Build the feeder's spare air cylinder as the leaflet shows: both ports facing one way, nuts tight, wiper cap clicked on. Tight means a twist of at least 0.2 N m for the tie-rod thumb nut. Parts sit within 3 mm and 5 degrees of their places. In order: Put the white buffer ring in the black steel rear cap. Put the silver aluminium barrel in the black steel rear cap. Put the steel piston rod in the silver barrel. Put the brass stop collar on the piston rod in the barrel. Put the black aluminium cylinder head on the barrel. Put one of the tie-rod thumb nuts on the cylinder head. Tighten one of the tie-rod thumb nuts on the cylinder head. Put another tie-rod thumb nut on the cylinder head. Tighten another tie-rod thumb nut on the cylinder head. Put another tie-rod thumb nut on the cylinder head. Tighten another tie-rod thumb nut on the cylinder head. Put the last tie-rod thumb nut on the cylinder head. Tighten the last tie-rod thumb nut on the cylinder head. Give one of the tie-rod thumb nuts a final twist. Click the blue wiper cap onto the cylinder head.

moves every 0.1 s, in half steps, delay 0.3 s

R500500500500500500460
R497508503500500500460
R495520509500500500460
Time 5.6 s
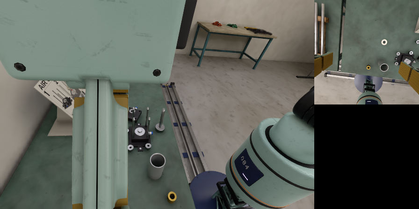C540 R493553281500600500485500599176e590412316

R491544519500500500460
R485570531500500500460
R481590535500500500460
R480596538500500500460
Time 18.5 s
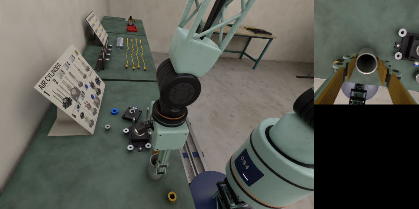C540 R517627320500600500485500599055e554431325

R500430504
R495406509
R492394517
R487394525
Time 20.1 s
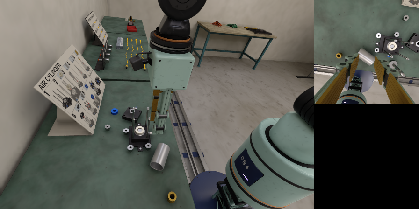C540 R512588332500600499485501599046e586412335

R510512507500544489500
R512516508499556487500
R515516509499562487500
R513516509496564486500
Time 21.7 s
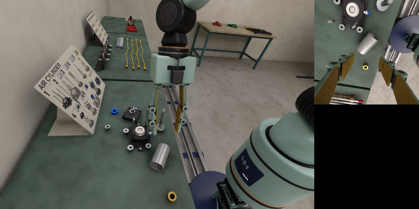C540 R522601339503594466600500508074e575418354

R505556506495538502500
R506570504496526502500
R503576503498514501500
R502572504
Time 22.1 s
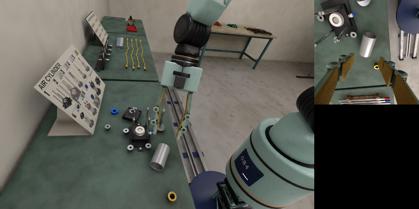C540 R524612341488591460595500470074e571422362

R500554500
R500534500
R503516501
hold
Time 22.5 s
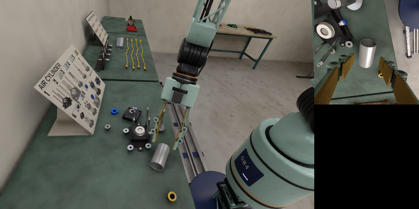C540 R525625341486590459594499467074e556432369

R500500500
hold
hold
hold
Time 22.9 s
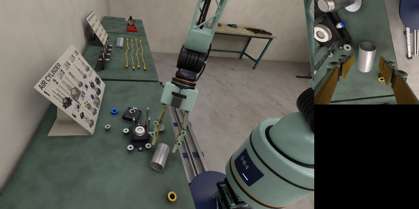C540 R525627341486591460594500467074e554434369

R498510496
R496522491
R493538484
R491546480
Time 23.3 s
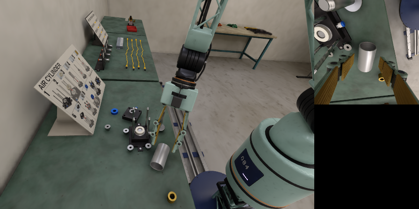C540 R525628341486591460594500466074e553434369

R491544480
R495534485
R498522490501498502500
R497516493
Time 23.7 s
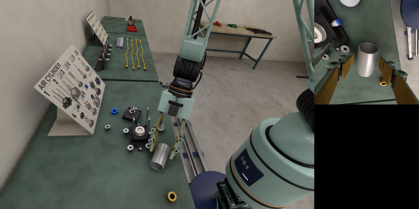C540 R523637337487591460594499467074e543442368

R498508496
hold
hold
R500500500500502500472
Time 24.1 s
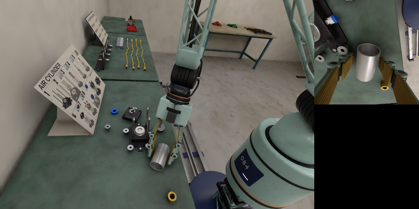C540 R523641335486591460595500468074e539446368

R500500500
hold
hold
hold
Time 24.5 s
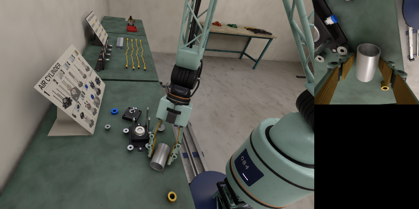C540 R523641335486591460594500467061e539446368

hold
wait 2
R500488500
R497474499
R487456491
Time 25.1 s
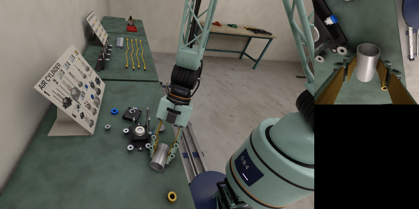C540 R523641335486591460594500467055e539446368

R470446478504498498500
R453450464507498497500
R437462454508500499500
R429472449508500499500
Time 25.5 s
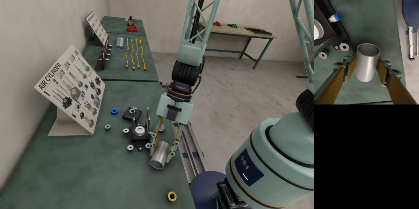C540 R520634334486591461594500467055e546438362

R429474449508500499500
R438478456510500498500
R449482464510500498500
R455484468513500499500
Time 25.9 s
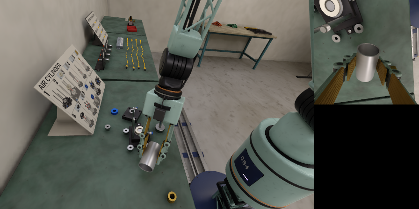C540 R507626324489594467595499468055e549433346

R466488474514500498500
R476492480516500497500
R479494488518500496500
R481496487517498494500
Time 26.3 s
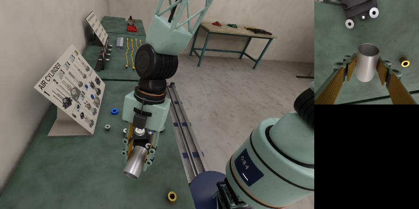C540 R496623317493597476595499468055e550433336

R483498486519498494500
R484500490522498495500
R490500492526498495500
R490502493528498494500
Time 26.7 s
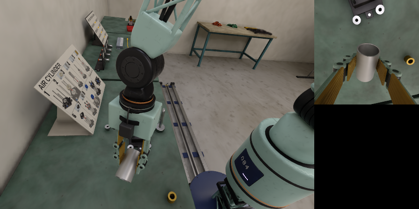C540 R492622313497599488595499469055e549434327

R491502495533496491500
R495504498541496488500
R497506497547496488500
R496506500550494488500
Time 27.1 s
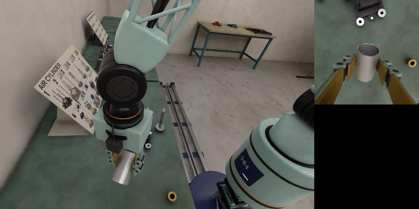C540 R490622312502600506596500471055e547437316

R496508500552494490500
R497508499552494490500
R498506496551492488500
R499506498551492488500
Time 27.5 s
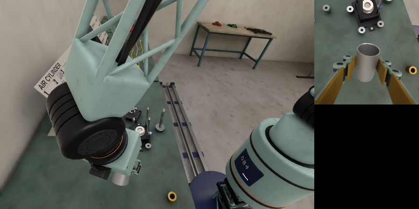C540 R488623312512591541597499474055e539448299

R499510498551494490500
R501512497551494490500
R501520497550494488500
R501530497546494490500
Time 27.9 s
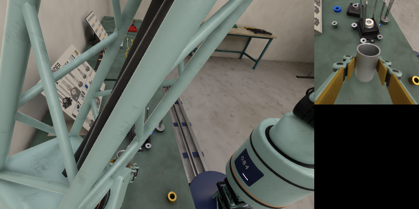C540 R487625311516570570598500478055e530466280

R502538499534496493500
R503536501518496496500
R503532503
R504522500
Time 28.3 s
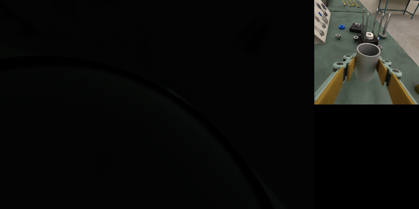C540 R486629311517547587598500481055e522489265

R502514499
hold
hold
hold
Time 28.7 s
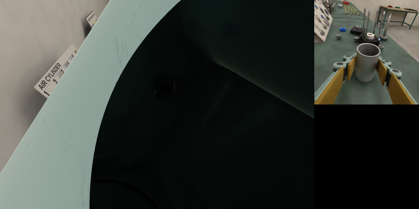C540 R487635311516542589598500482055e520495262

R500500500500500500520
hold
hold
hold
